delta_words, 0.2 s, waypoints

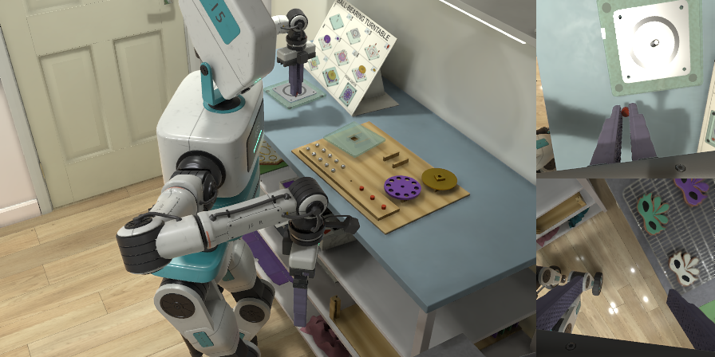R 60 997 901, 0 100 0, -18 0 -98, 128. L 79 1115 1946, 0 100 -1, 83 1 56, 11. Base. Camera 1194, -1 61 79, 100 2 0

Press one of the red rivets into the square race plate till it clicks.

R right 0 L left 13 down 16 away 37 tipaway 1 close 11 B500500500
